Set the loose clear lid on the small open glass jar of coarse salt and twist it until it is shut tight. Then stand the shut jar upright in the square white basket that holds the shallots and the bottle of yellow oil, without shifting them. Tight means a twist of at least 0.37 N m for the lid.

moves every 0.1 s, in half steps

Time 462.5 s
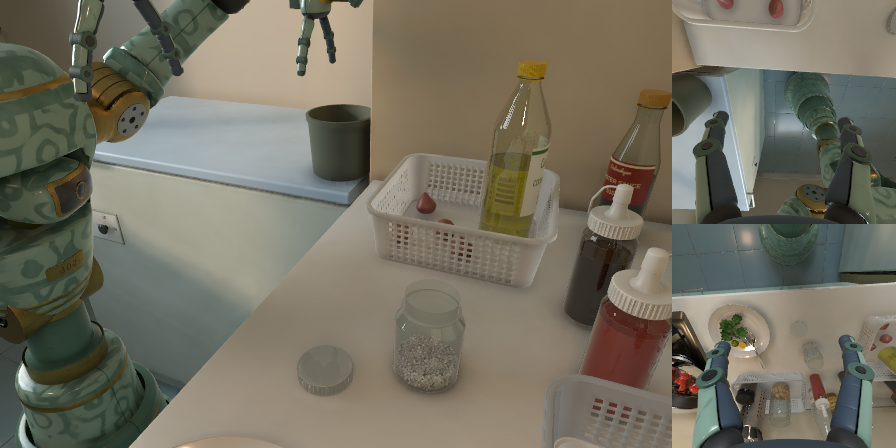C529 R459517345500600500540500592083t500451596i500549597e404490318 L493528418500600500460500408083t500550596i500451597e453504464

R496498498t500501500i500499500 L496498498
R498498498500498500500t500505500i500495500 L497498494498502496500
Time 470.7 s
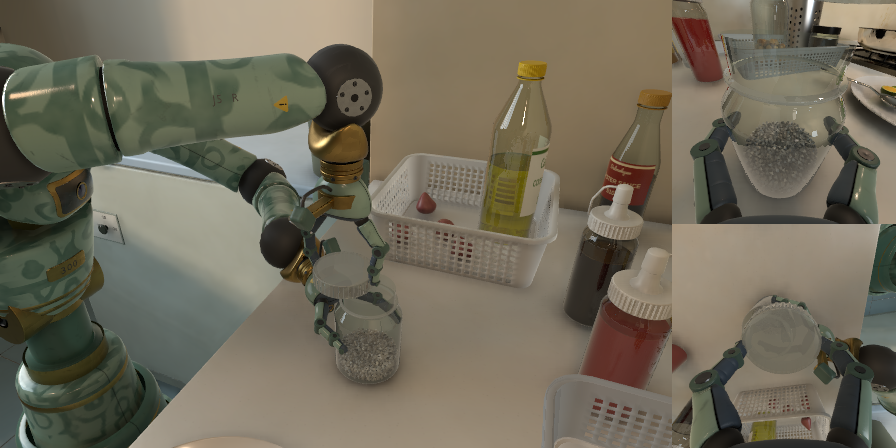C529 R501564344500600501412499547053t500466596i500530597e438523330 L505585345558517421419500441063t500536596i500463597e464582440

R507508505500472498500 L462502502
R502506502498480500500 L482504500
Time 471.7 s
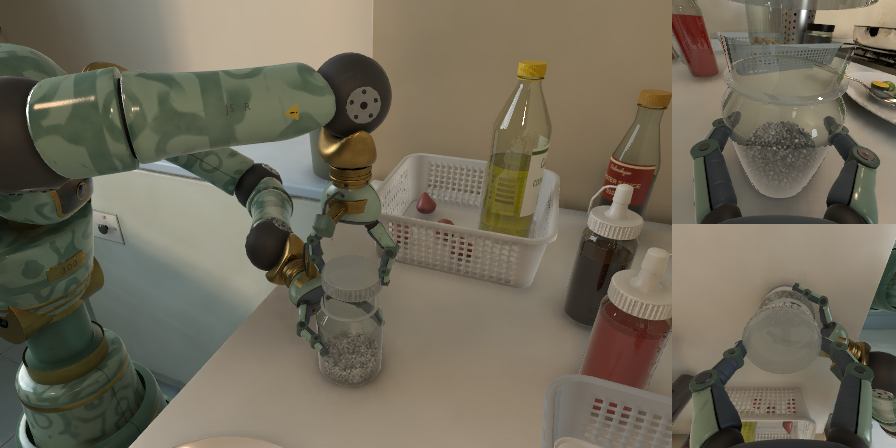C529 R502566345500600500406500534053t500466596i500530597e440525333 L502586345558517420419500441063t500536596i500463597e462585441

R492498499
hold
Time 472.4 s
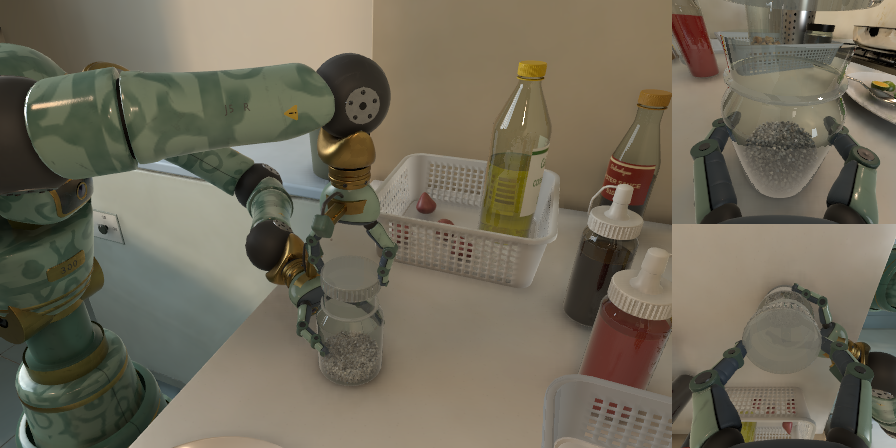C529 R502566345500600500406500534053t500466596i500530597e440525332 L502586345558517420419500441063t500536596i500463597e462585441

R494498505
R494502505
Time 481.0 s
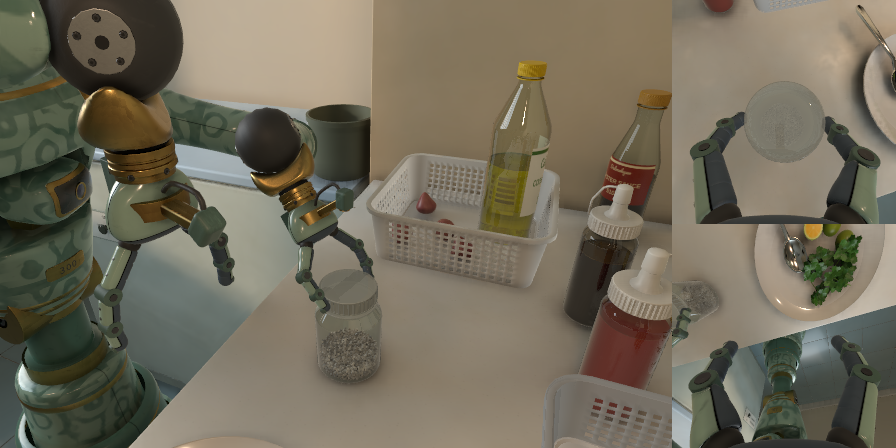C529 R471550313500600500439500421075t500457596i500543597e408505304 L501572348546579459433500426056t500535596i500467597e476558425

L498496502t500463489i500550474
L498482502t500463488
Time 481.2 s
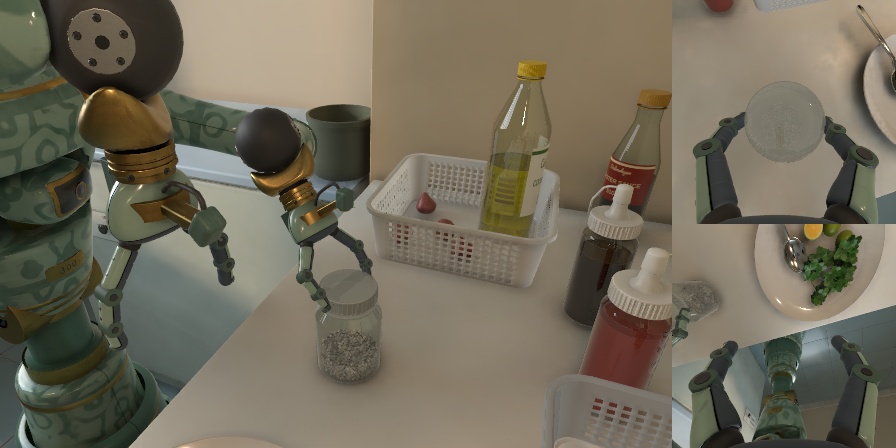C529 R471550313500600500439500421075t500457596i500543597e408505304 L501572348546579459433500426054t500534596i500469597e476558425

L498464502500498500500t500461485i500549471e505476493
L499440506500494500500t500461486e507462491
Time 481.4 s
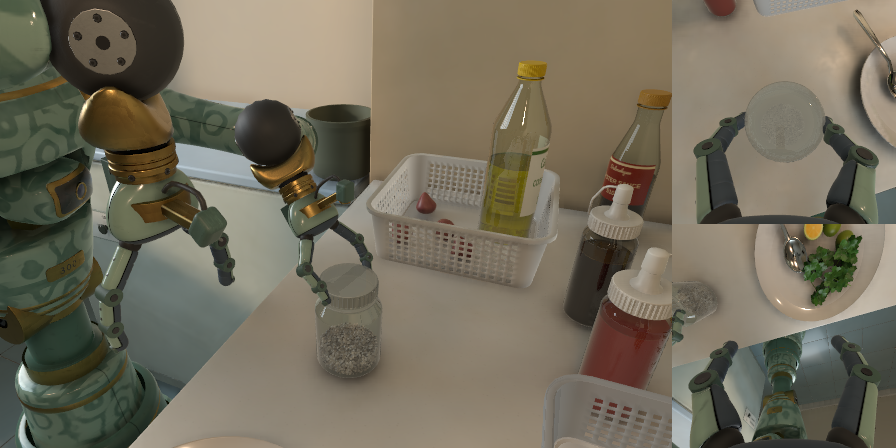C529 R472550313500600500439500421075t500457596i500543597e408505304 L501570348546579459433500426053t500533596i500469597e477556424

L503418514500490500500t500462486
L511408529500486498500
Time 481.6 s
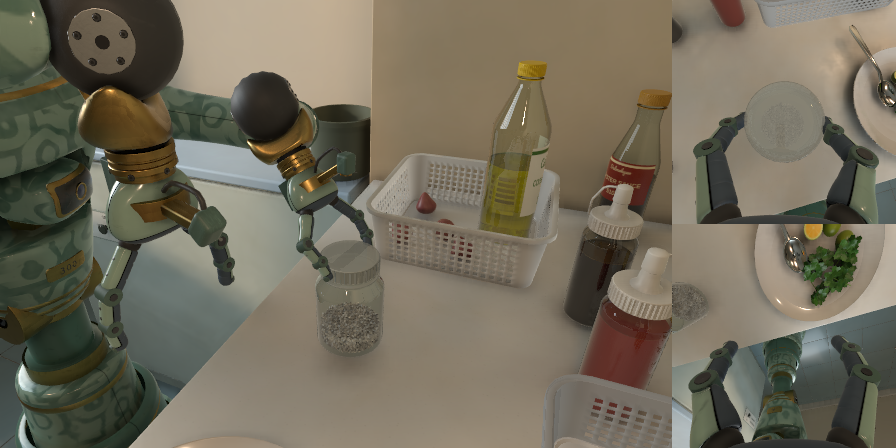C529 R471550313500600500439500421075t500457596i500543597e408505304 L502561349547579461436500423053t500533596i500469597e478552423

L520412546500482498500
L531430571500480500500
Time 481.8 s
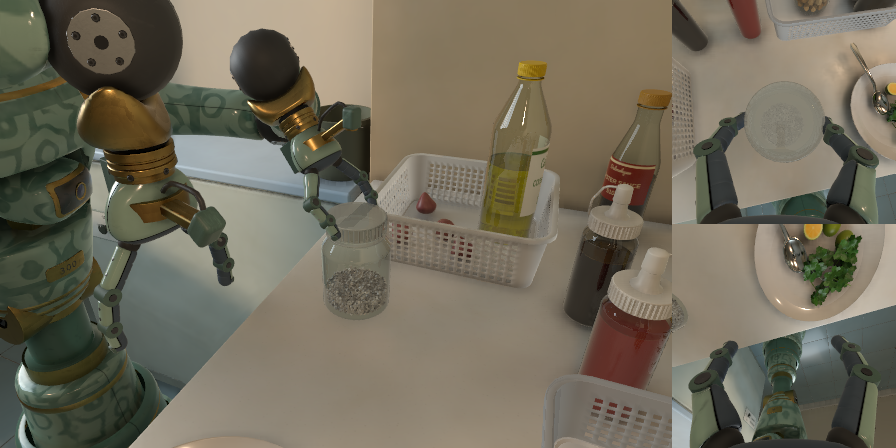C529 R471550313500600500439500421075t500457596i500543597e408505304 L504552353550579464441501419053t500533596i500469597e478547424

L541452589500480500500
L545474598500480500500e498490562
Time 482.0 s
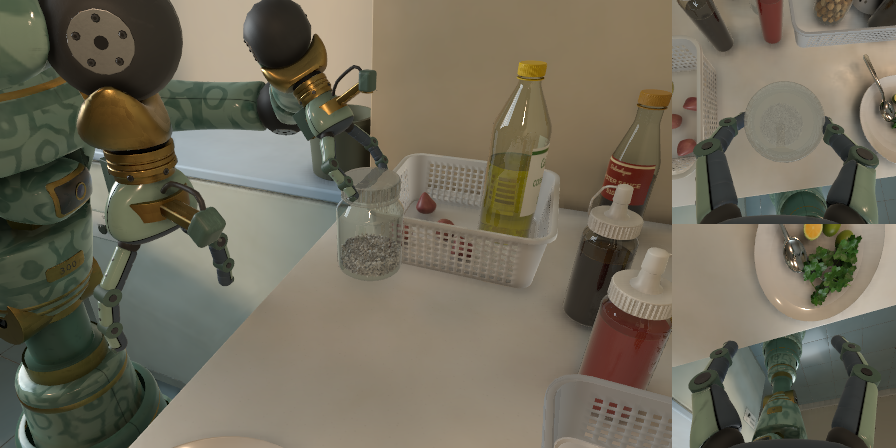C529 R471550313500600500439500421075t500457596i500543597e408505304 L509546362552579468447501415053t500533596i500469597e478545430

L550490602500480500500e494496567
L550496604500480500500e489502571
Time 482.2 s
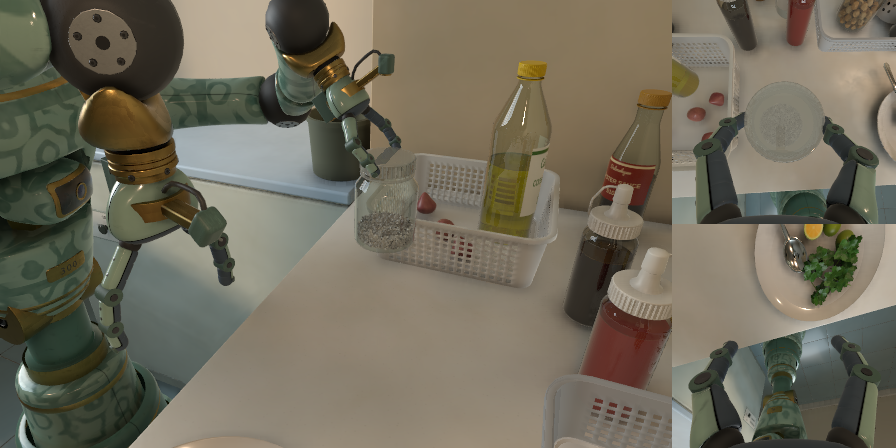C529 R472550313500600500439500421075t500457596i500543597e408505304 L514545373555579472454500411053t500533596i500469597e478544437

L550498604500482500500
L548498602500482500500
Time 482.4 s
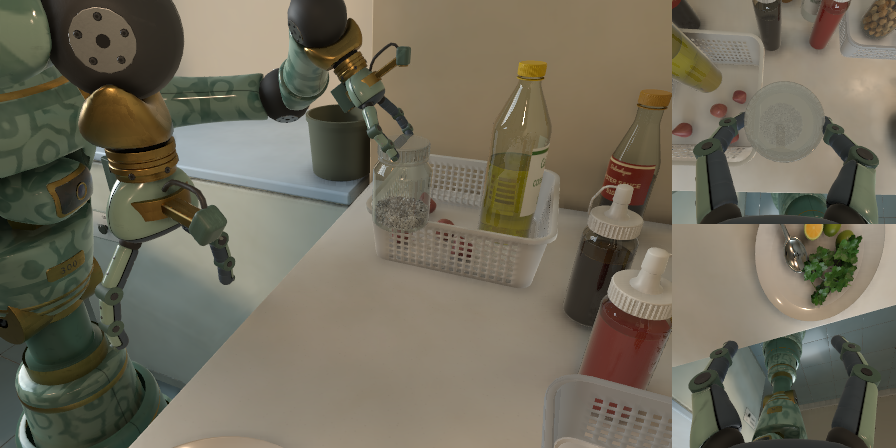C529 R472549313500600500439500421075t500457596i500543597e408505304 L518545381556579475459500409053t500533596i500469597e476544445

L548498602500480500500
L550498602500480498500
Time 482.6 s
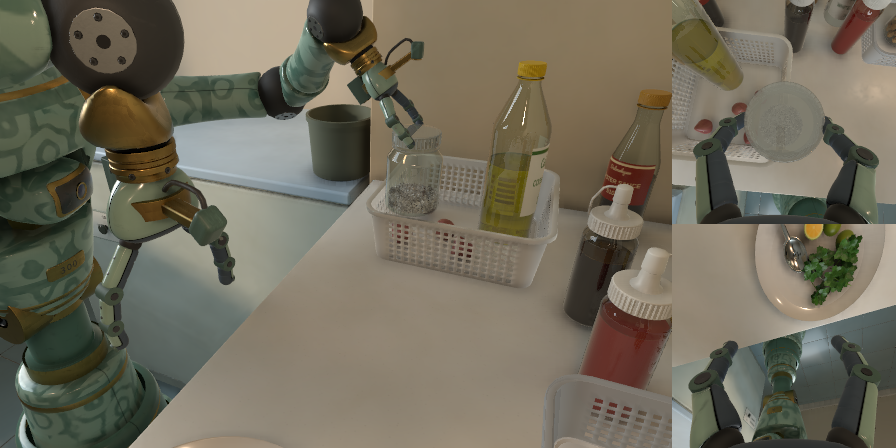C529 R472550313500600500439500421075t500457596i500543597e408505304 L525545395558579480467500406053t500533596i500469597e474545451

L550498602500482498500
L552498600500482500500
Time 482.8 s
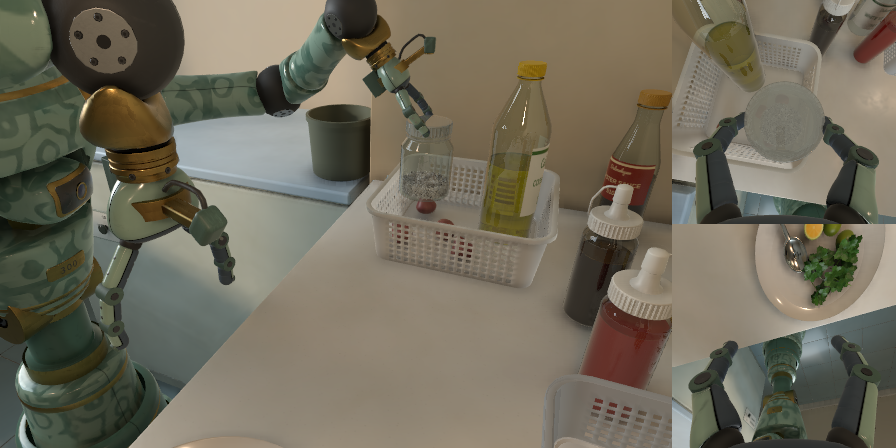C529 R472550313500600500439500421075t500457596i500543597e408505304 L531546406559579484473500404053t500533596i500469597e472545455

L555496595500480500500e492488519
L559496591500480500500e497484508
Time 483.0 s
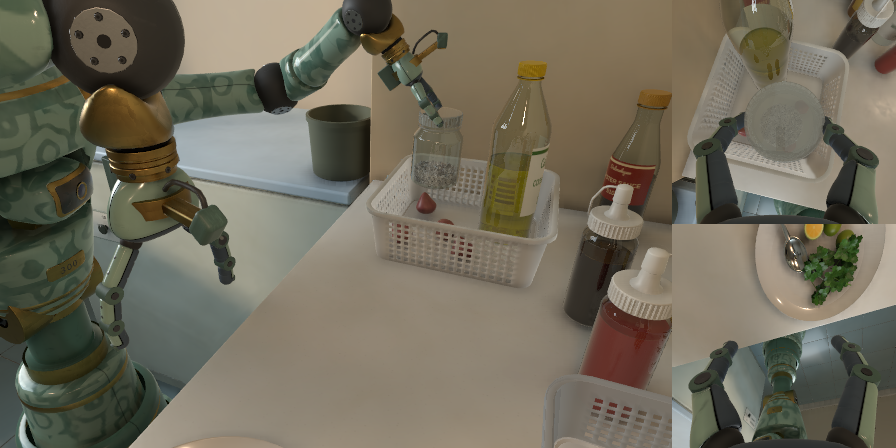C529 R472550313500600500439500421075t500457596i500543597e408505304 L537546416560579488480500402053t500533596i500469597e471544458

L558496583500480498500
L551496568500482498500
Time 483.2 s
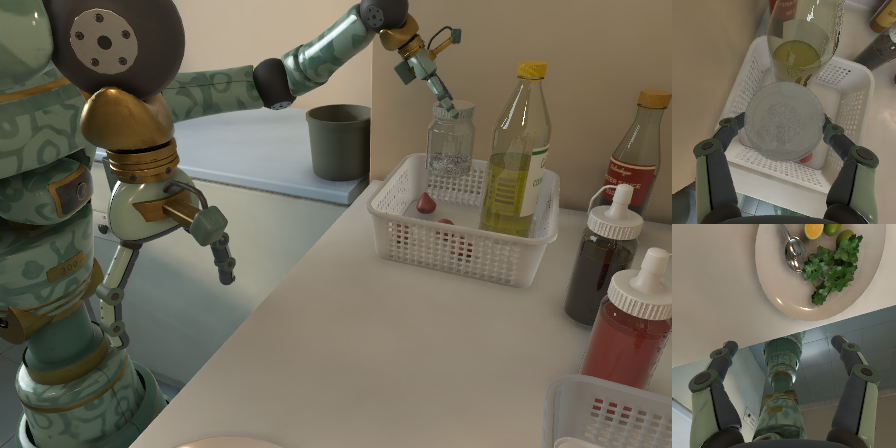C529 R472550313500600500439500421075t500457596i500543597e408505304 L544546426561579492487500401053t500533596i500469597e471543459

L541496550502486500500
L527496530502490500500
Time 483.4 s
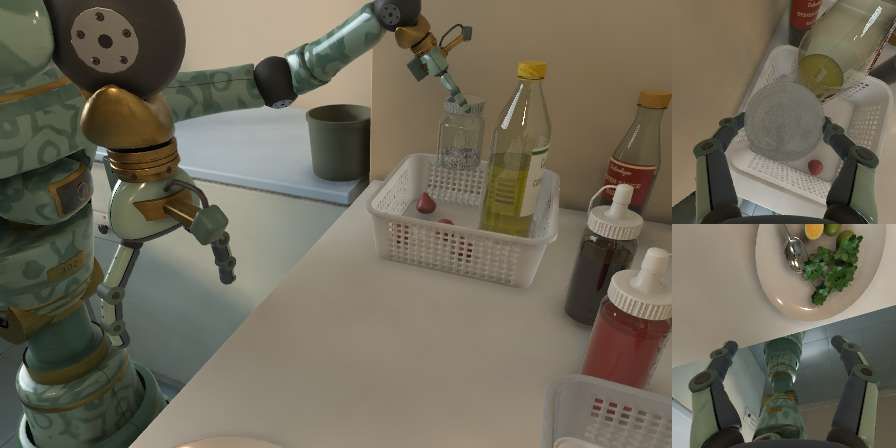C529 R472550313500600500439500421075t500457596i500543597e408505304 L548546431561579495492500400053t500533596i500469597e472542457

L515496513
L508496503
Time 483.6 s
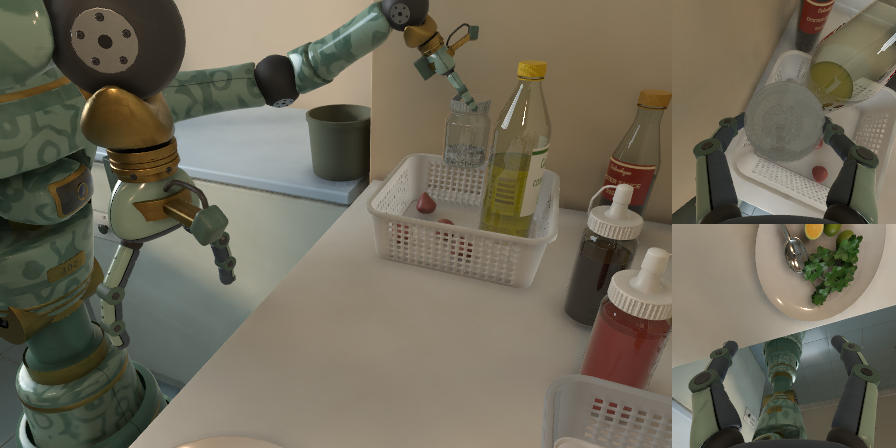C529 R472550313500600500439500421075t500457596i500543597e408505304 L551546434561579497495501400053t500533596i500469597e472541455

L502496498
hold
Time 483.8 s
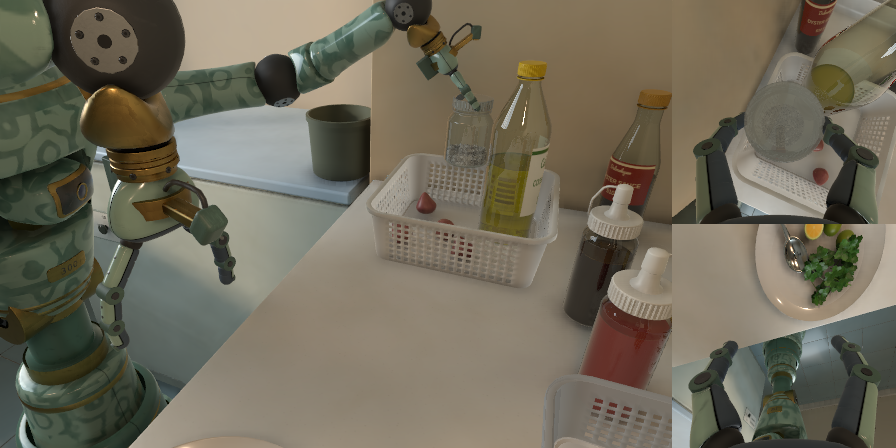C529 R472550313500600500439500421075t500457596i500543597e408505304 L552546434562579497495501400053t500533596i500469597e473541455

hold
hold
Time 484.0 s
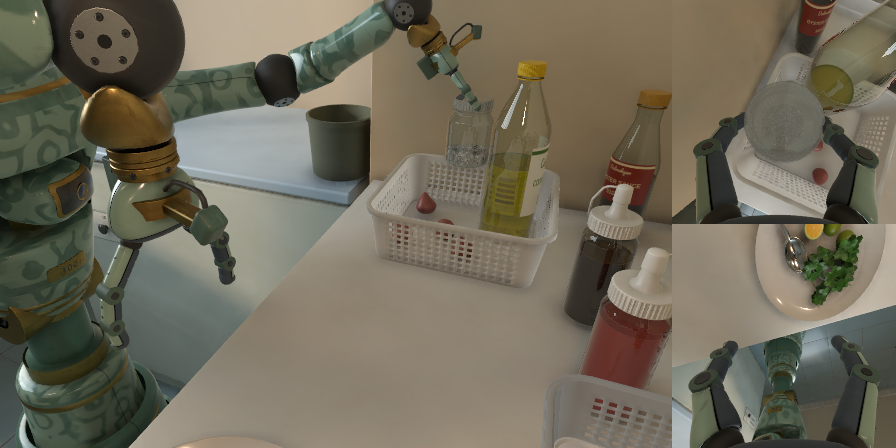C529 R472550313500600500439500421075t500457596i500543597e408505304 L552545433562579497495501400053t500533596i500469597e473541454

hold
hold
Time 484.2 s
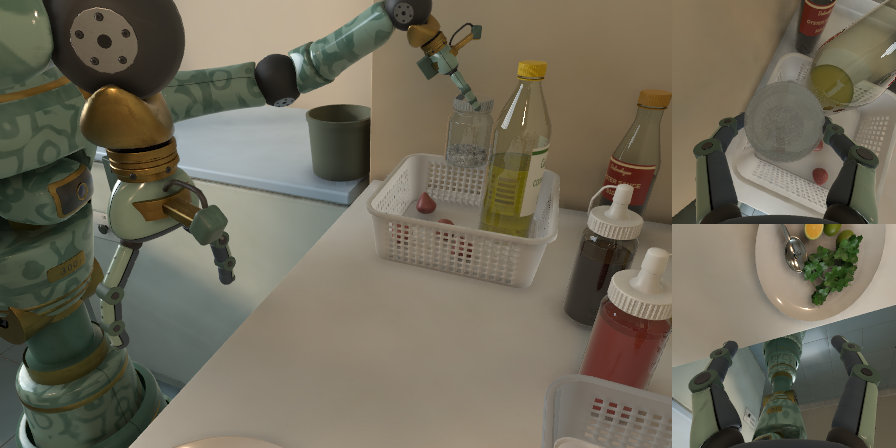C529 R472550313500600500439500421075t500457596i500543597e408505304 L552545433562579497495501400053t500533596i500469597e473541455

L494496497
hold
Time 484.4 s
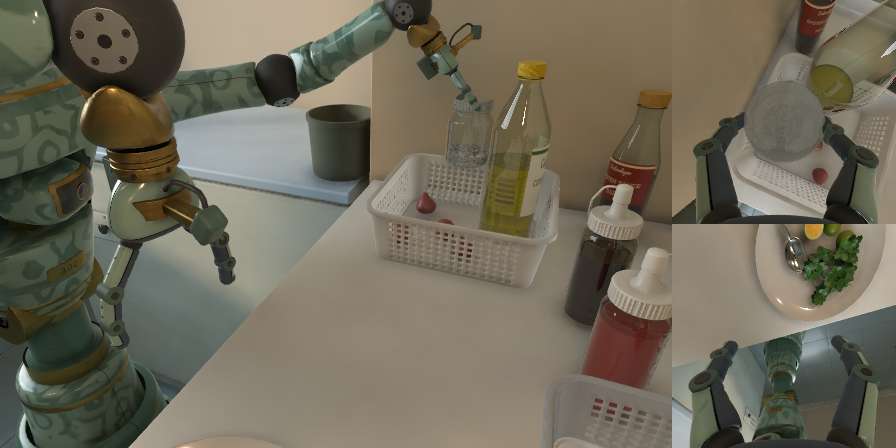C529 R472550313500600500439500421075t500457596i500543597e408505304 L552545433562579497495501400053t500533596i500469597e473541455

L494496497
hold
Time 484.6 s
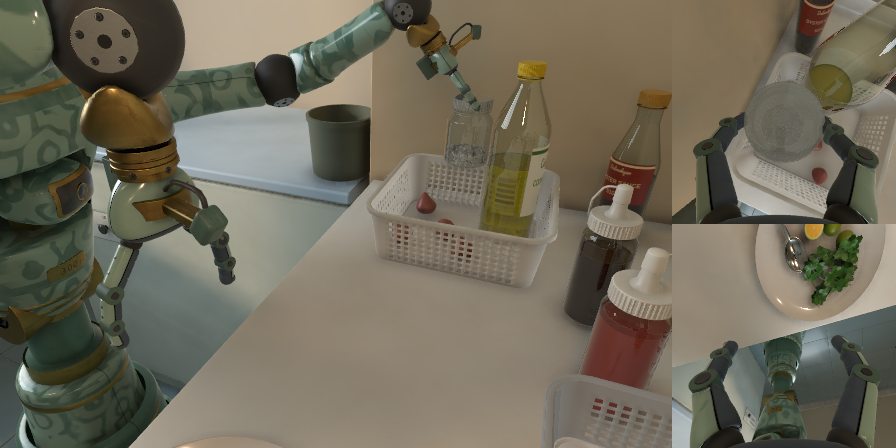C529 R472550313500600500439500421075t500457596i500543597e408505304 L552545433562579497495501400053t500533596i500469597e473541455

hold
L498510498
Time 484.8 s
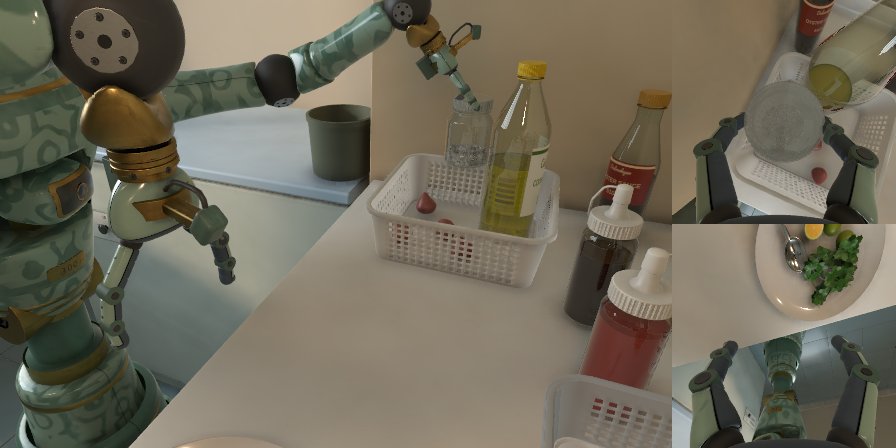C529 R472550313500600500439500421075t500457596i500543597e408505304 L552545433562579497495501400053t500533596i500469597e473541455

L498526496
L499548494
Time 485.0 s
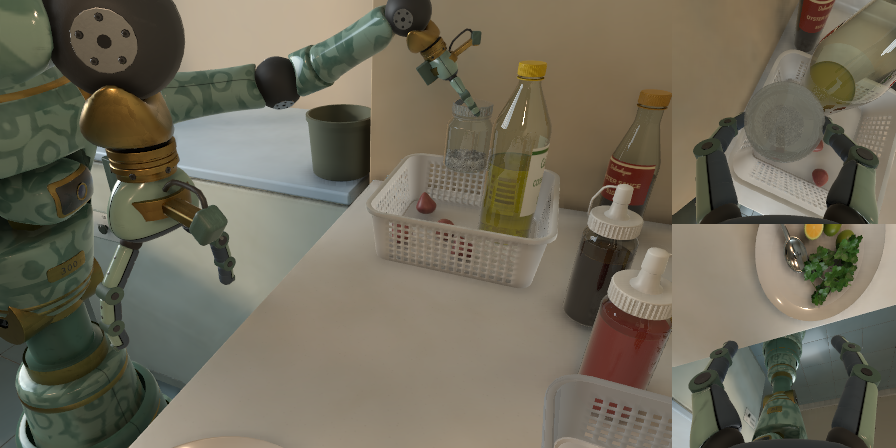C529 R472550313500600500439500421075t500457596i500543597e408505304 L552548433562579497495501400053t500533596i500469597e472542455

L499564492
L497572494
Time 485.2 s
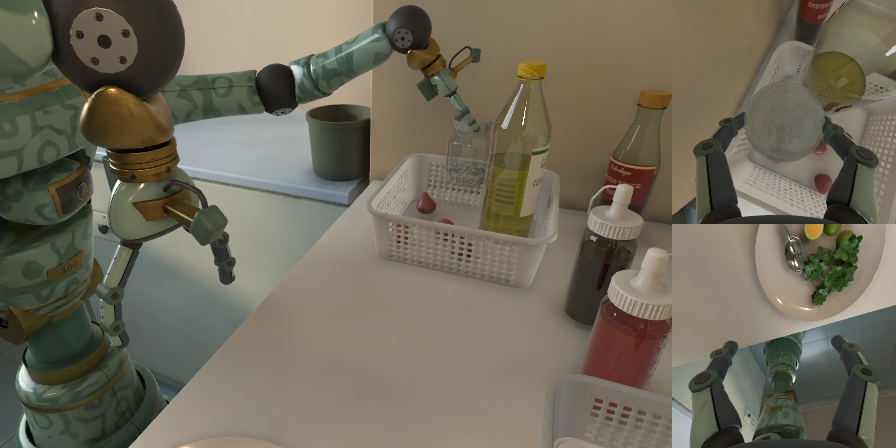C529 R472550313500600500439500421075t500457596i500543597e408505304 L552555432561579497495501400053t500533596i500469597e472546456

L496570498
L496560500
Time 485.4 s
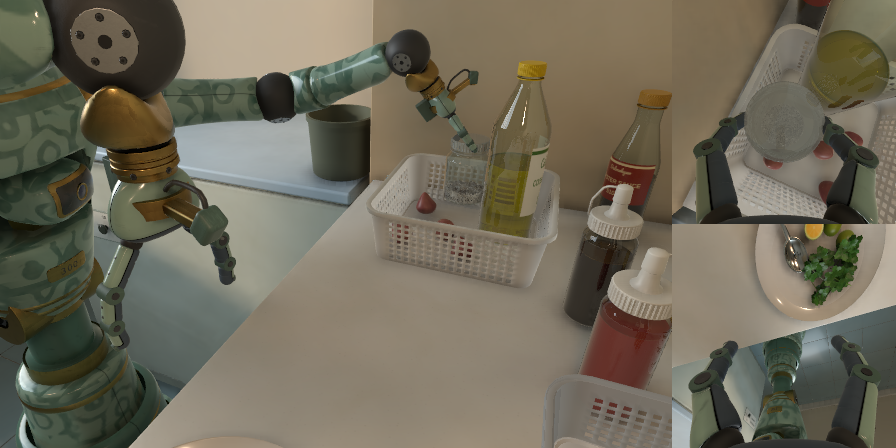C529 R472550313500600500439500421075t500457596i500543597e408505304 L553561432562579497495501400053t500533596i500469597e471550458

L496546498
L496526498
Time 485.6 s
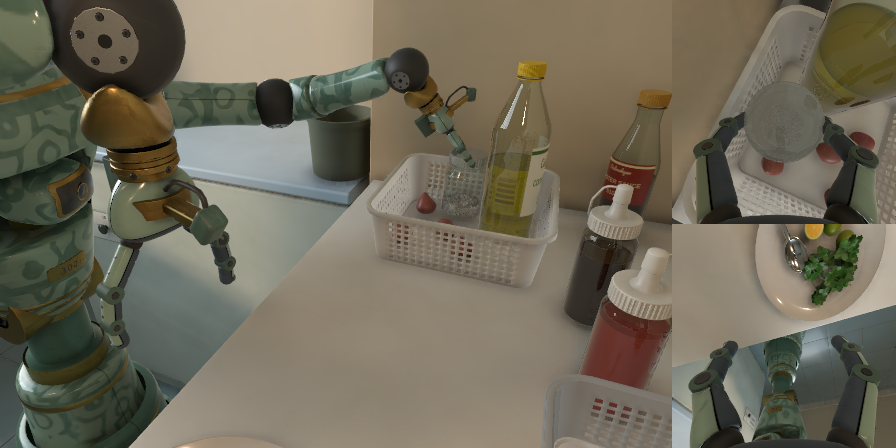C529 R472550313500600500439500421075t500457596i500543597e408505304 L553569432562579497495501400053t500533596i500469597e470552458

L496512498
Le500496498
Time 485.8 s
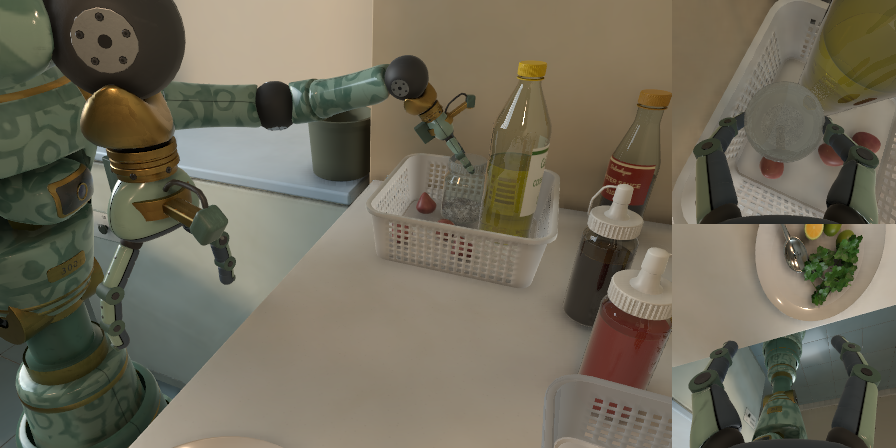C529 R472550313500600500439500421075t500457596i500543597e408505304 L553571432562579497495501400053t500533596i500469597e470553459

L496498500
hold
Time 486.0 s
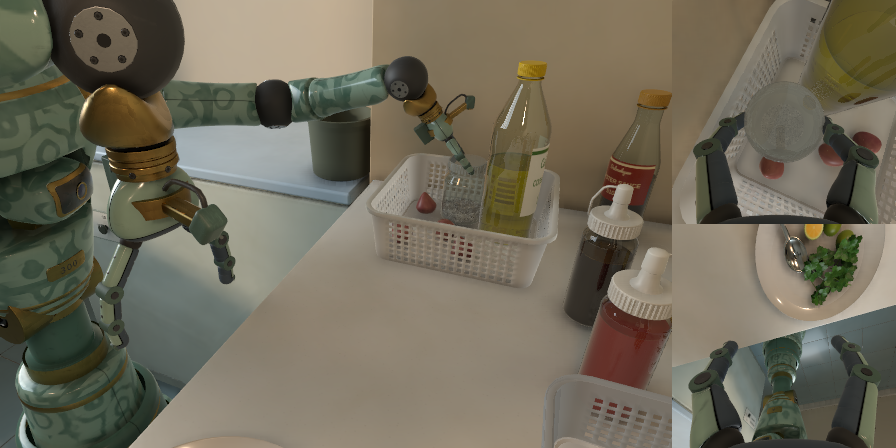C529 R472549313500600500439500421075t500457596i500543597e408505304 L552571432562579497495501400053t500533596i500469597e470552459

hold
hold
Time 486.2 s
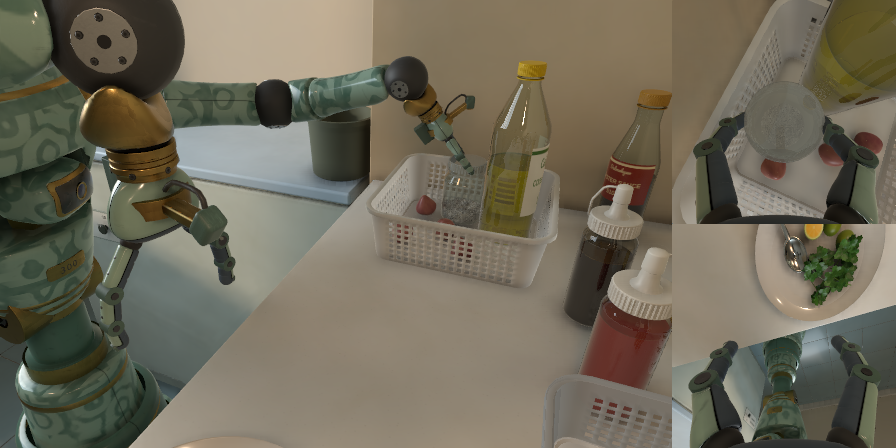C529 R472550313500600500439500421075t500457596i500543597e408505304 L552571432562579497495501400053t500533596i500469597e470552459

hold
L496498498t500477496i500533490
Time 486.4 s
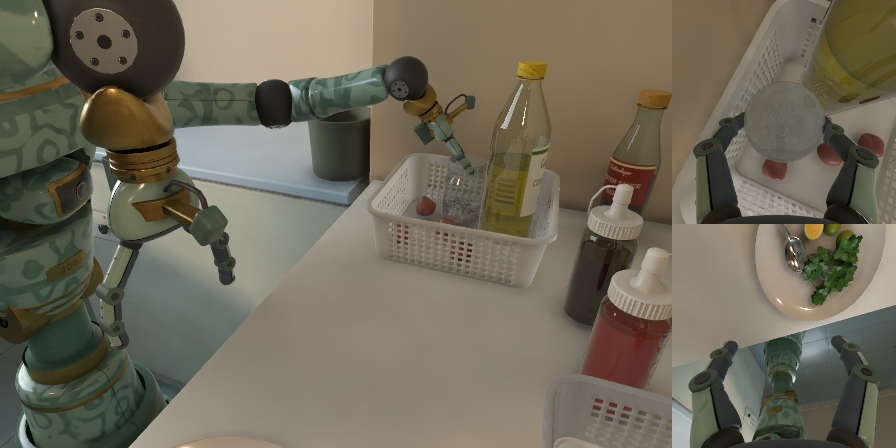C529 R472550313500600500439500421075t500457596i500543597e408505304 L552571432562579497495501400053t500533596i500469597e470552459

Lt500498500i500504500
Lt500502500i500498500
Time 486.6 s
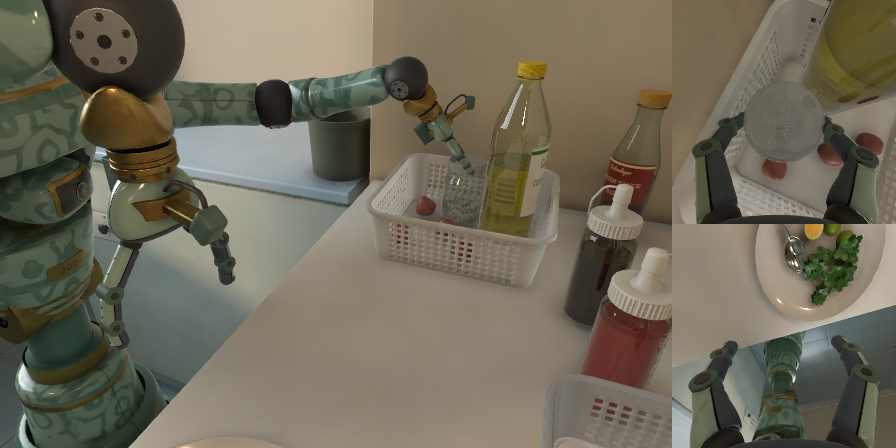C529 R472550313500600500439500421075t500457596i500543597e408505304 L552571432562579497495501400055t500533596i500468597e470552459

Lt500504500i500497500
Lt500508500i500492500
